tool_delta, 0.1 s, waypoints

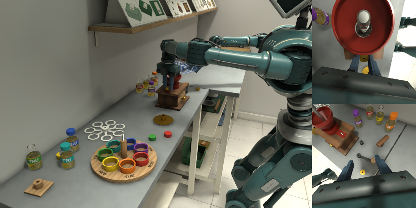R 231 412 1421, -60 76 -25, -38 0 93, 63. L 66 432 1157, 3 100 5, 81 1 -59, 24. Base. Camera 547, 0 42 91, 100 -1 0

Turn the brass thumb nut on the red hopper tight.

R501499500499500501500 L500500499501500565494 B500500500
